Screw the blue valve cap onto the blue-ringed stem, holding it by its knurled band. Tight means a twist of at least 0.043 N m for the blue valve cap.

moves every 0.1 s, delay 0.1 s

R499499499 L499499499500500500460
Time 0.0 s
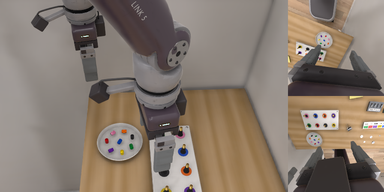C545 R502618333501600500523500403094e468506305 L463622393500600500476500597094e444498383

L501501498501498498460
L503504496503495496460
L506508494505491494464
L509513492507489492500
L510518490507488491500
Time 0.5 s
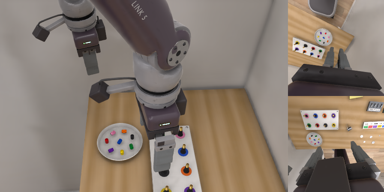C545 R502617333500600500523500403094e468506305 L464624392504600504469498595017e444499381

L509521489508487491500
Re500499500 L509522490508487491500e472537476
L508519493506489492500
L507517494505491493500e505517493
L506514494505492494500e516510495
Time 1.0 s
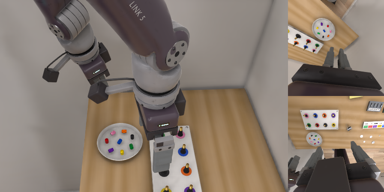C545 R502617332501600500523500403094e468506305 L470636388517596521447491584018e431517368

L508517491505491493500e523513493
Re500500500 L511522489506488490500e524521487
Re500498500 L512525488507487489500e524528482
Re501498500 L512526488508486488500e523533478
Re501498501 L512526488509486489500e524536474
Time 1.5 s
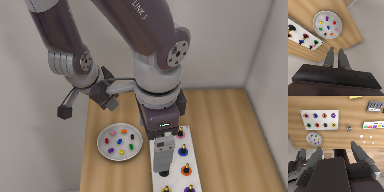C545 R502618333500600500523500403094e469505305 L475646384523591534432490573018e443526363

L511526488508486489500
L510526489508486489500
L507523491508486489500
L504518494508487490500
L502512496507489492500
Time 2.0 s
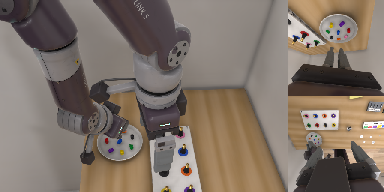C545 R502617333500600500523500403094e469505305 L481661379528577557413495549018e452546349

L501507497505491494500
L499505498503495496500
L498503499501497497500
hold
L499499500500500500500
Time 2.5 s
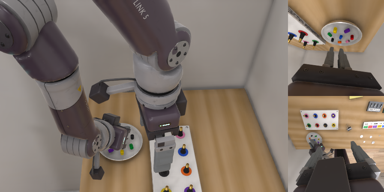C545 R502617332500600500523500403094e469505305 L481665378527571565407500538018e452556344

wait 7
L499499500
hold
hold
L498503500
L497509501500501500500
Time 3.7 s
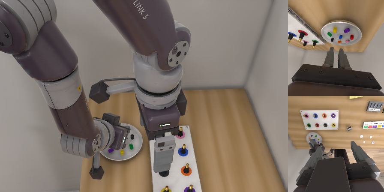C545 R502617332500600500523500403094e469505305 L481665378527571565408500538018e451556344

L496514502
L496516502500502499500
L496515502
L497513501
L498510500500501500500
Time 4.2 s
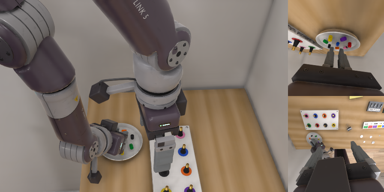C545 R502617333500600500523500403094e469505305 L480673379529570565408500540018e449563345

L499507500
L499504499
L499502499
hold
hold
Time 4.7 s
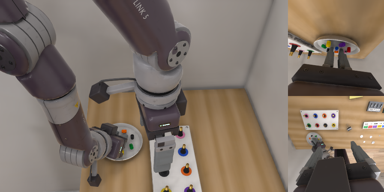C545 R502617332500600500523500403094e469505305 L479676379529570565409500541018e449567345

L499499500500500500482
hold
hold
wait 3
L499493500
L499486500
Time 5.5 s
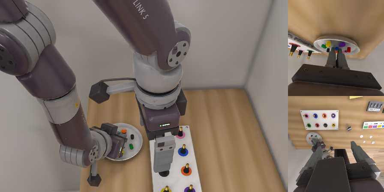C545 R502617332500600500523500403094e469505305 L479676379529570565409500541009e449567345

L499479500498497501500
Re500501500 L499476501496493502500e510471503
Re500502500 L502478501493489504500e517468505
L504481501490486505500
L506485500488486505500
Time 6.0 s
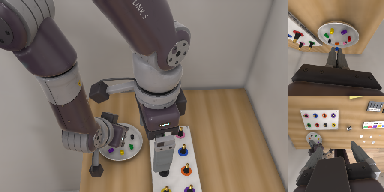C545 R502617333500600500523500403094e469505305 L480666379522575562406500533009e451555347

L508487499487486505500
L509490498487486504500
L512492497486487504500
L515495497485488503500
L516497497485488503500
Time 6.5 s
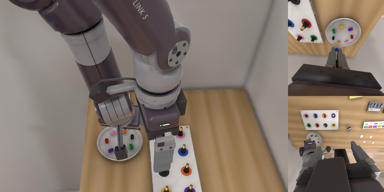C545 R502617333500600500523500403094e469505305 L484660379504588548401498511009e460543354

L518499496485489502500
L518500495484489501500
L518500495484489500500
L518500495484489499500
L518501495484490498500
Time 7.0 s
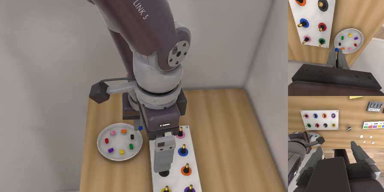C545 R502617333500600500523500403094e469505305 L494660376493598518401495489009e470539364

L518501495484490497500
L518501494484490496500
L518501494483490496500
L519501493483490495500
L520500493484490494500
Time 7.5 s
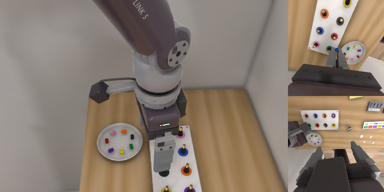C545 R502617333500600500523500403094e469505305 L505661374497599488404494472009e473542374

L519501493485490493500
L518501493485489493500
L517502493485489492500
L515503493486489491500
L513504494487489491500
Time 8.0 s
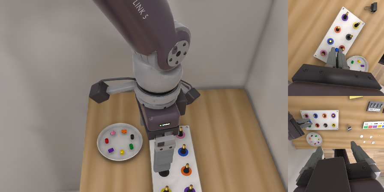C545 R502617333500600500523500403094e469505305 L516662371514592463410496456009e471550381

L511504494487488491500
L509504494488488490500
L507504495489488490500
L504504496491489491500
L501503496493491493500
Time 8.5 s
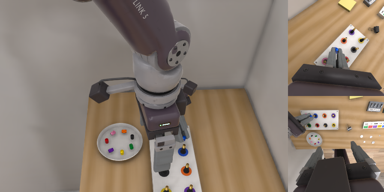C545 R502617333500600500523500403094e469505305 L522664369538578450421499438009e467559385

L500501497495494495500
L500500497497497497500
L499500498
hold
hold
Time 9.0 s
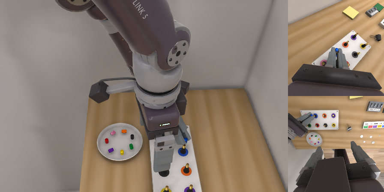C545 R502617333500600500523500403094e469505305 L523665368549571449428500431009e463563385

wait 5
L499499499
L499500498
L498501498
L498502498
L498502498
L499502498
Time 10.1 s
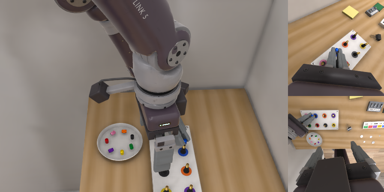C545 R502617333500600500523500403094e469505305 L523666368549571449428500431009e463564385

L499502499
L499502499
hold
L500501499
hold
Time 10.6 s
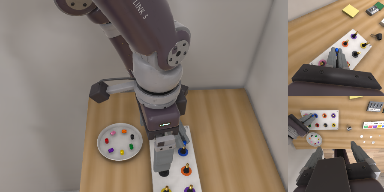C545 R502617333500600500523500403094e469505305 L523668367549571449428500431009e463565385

L499501499
L499499499
hold
hold
hold
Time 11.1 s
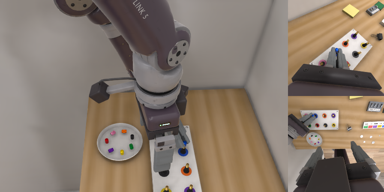C545 R502617333500600500523500403094e469505305 L523668367549571449428500431009e463566385

hold
hold
hold
L499500500
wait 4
L499500499
hold
L500500500
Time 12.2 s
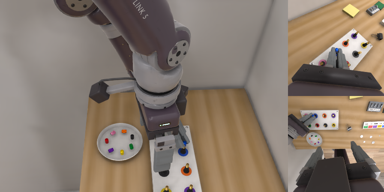C545 R502617333500600500523500403094e469505305 L523668367549571449428500431009e463566385

L500501501
L499501501
L499501500
hold
L499500499
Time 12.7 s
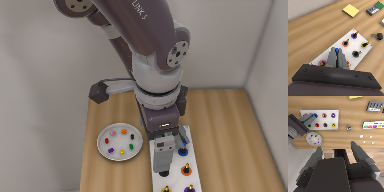C545 R502617332500600500523500403094e469505305 L523668367549570448427500431009e463567385

hold
hold
L500500499
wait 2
L500501500
hold
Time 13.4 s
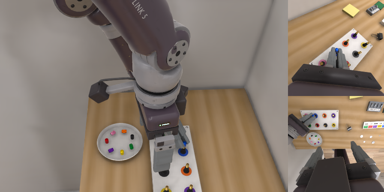C545 R502617333500600500523500403094e469505305 L523668367549571449427500431009e463566385

L500500500
hold
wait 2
L499500500500500500511
L499500500501499501500
L500499499504499503500
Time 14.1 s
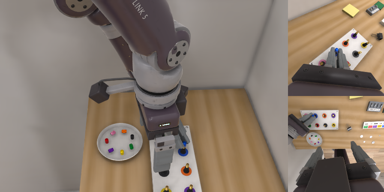C545 R502617333500600500523500403094e469505305 L523668367549571449427500431012e463567385

L500498499506500505500
L499498498509500508500
L499498498512500511500
L500498499513500512500
L501497499513500511500
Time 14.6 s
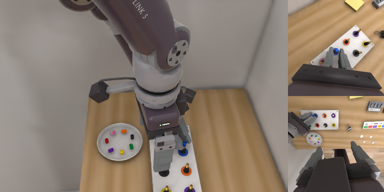C545 R502617333500600500523500403094e469505305 L523669367540582458428500431020e467560381

L500498499513500511500
L499498499513500512500
L499498499513500512500
L500498498513500511500
L500499498513500511500
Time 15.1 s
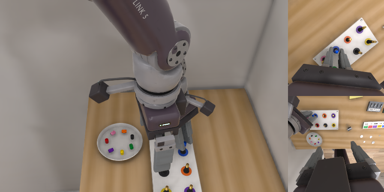C545 R502617333500600500523500403094e469505305 L523668367520595478428500431020e477552374

L500499499512500511500
L499499500511500510500
L499499501510499507500
L499499500506499504500
L500499500503500502500
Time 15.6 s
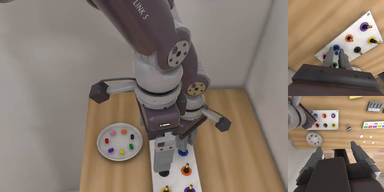C545 R502617333500600500523500403094e468505305 L523668367502600497428500431020e482552365

hold
hold
hold
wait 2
L498499499500500500497
L497499499
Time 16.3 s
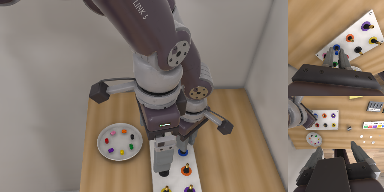C545 R502617333500600500523500403094e469505305 L523668367500600500428500431020e483553364

L497499499
hold
hold
L499499500500500500483
hold
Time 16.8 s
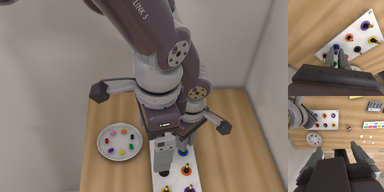C545 R502617333500600500523500403094e469505305 L523668367500600500428500431009e483553364

hold
hold
L499499500501502500500
L499499500501511500500
L499499500500523500500
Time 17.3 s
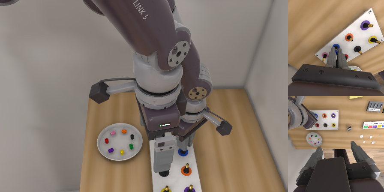C545 R502617332500600500523500403094e469505305 L523668367500600501426500433009e483553364

L499499500500537500500
L499499500501548500500
L499499499501553500500
L499499499500554501500
L499499500500554501500
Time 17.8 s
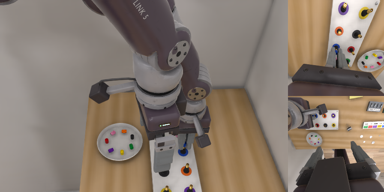C545 R502617332500600500523500403094e469505305 L523668367501600501400501495009e482553364

L498499500501554500500
L498499500501554500500
L499499500501554501500
L498499499501554501500
L498499499501554500500
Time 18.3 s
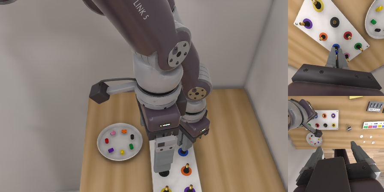C545 R502618332500600500523500403094e469505305 L523668367501600500450500587009e482553364

L498500500500554500500
L498500500500554501500
L498500500501555501500
L498500500502555500500
L498500500501554500500
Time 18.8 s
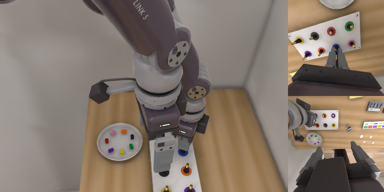C545 R502617332500600500523500403094e469505305 L523668367501600499547500588009e482553365

L498500500501554501500
L498500500501554501500
L498500500501554500500
L498500500501555500500
L499500500501555500500
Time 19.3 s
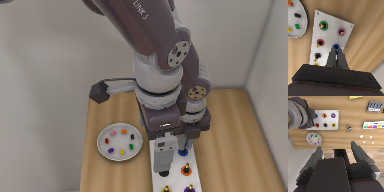C545 R502617332500600500523500403094e469505305 L523668367501600499600499509009e482553365

L499500500501554500500
L499500500500554500500
L499500500500554500500
L498500500501553500500
L499500500501543500500
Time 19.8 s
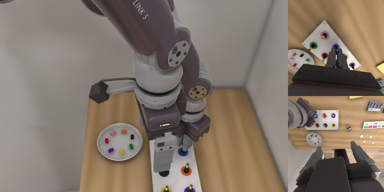C545 R502617333500600500523500403094e469505305 L523668367500600499562499421009e482553365

L499500500500531500500
L499500500500517500500
hold
hold
L499500500500488500510
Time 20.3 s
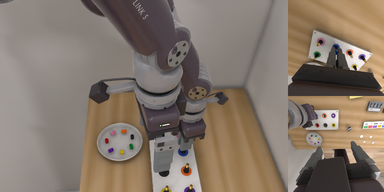C545 R502617332500600500523500403094e469505305 L523668367500600500526500403009e482553364

L499500500500475500509
L499499500500461500500
L499498499500450500500
L499498499500446500500
L499499499500445500500
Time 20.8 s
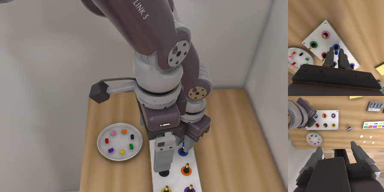C545 R502617333500600500523500403094e469505305 L523668367500600500578500437018e482553364

L499499500500444499500
L499499500500445499500
L499499500499445500500
L500499499499445500500
L499499499500445500500e503500500
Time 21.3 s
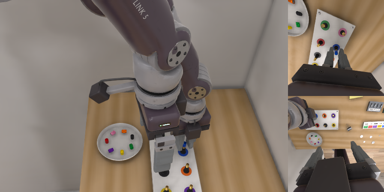C545 R502617333500600500523500403094e469505305 L523668367500600499594500534018e482553365

L499499499500445500500
L499499500500445500500
L499499500500445500500
L500499500499445499500
L499499499499445499500
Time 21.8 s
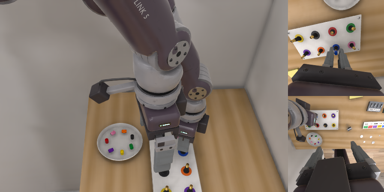C545 R502618333500600500523500403094e469505306 L523668367500600500521500598018e483553364

L499499500500444500500
L499499499500444500500
L499499499499445500500
L499499500499445500500
L499499500500445500500
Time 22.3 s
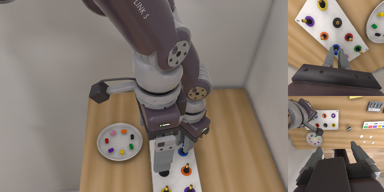C545 R502617333500600500523500403094e469505306 L523668366500600499428500569018e482553364

L499499500500445500500
L499499499500445499500
L499499500500445499500
L499499499500445500500
L500499500499445500500
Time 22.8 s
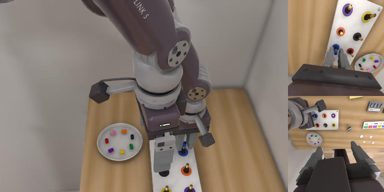C545 R502617333500600500523500403094e469505306 L523668367500600500403500475018e482553364

L499499500500445499500
L498499500500447499500
L499499499500456500500
L500499499500470500482
L499499499500494500500
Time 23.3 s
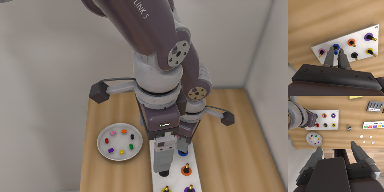C545 R502617333500600500523500403094e469505306 L523668367500600500460500408018e482553364

L498499500500517500500
L498499500500537500500
L498499500500550500500
L499499500501555500500
L499499500501555500500
